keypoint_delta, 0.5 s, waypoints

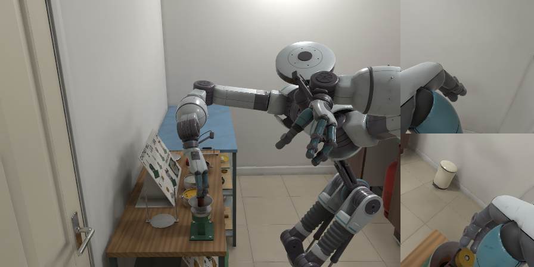R -22 679 1242, 1 100 2, 16 2 -99, 33, tips 21 31 153, 34 85 155, 9 84 154. L 237 342 824, -66 66 -35, -34 15 93, 119, tips 21 14 152, 30 -130 154, 6 -130 154. Base. Camera 1683, -1 33 94, 100 3 0

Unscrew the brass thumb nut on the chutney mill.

R500500502529501490471500506t499500500i500500500m500501500 L500500500500500499501500499 B500500500
